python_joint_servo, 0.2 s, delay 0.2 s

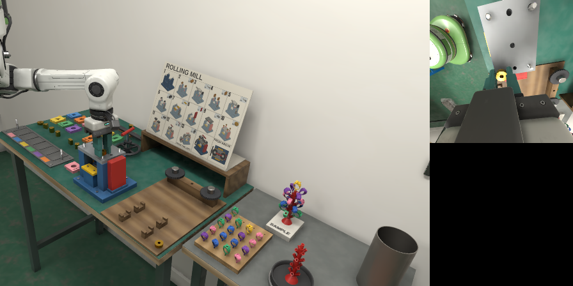R joints -76 65 97 124 -65 -99 -146, 643 52 169, 0 1 -100, 99 14 0, 24. Torso joints 570. Base. Camera 179 -851 741, 66 59 -46, 71 -70 12
arm.servo_j([-1.323, 1.136, 1.693, 2.170, -1.141, -1.723, -2.552])
arm.gripper.move(0.024)
torso.move(0.570)
base.move(0.000, 0.000, 0.000)

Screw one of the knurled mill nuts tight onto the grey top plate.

arm.servo_j([-1.324, 1.131, 1.699, 2.178, -1.131, -1.721, -2.560])
arm.gripper.move(0.000)
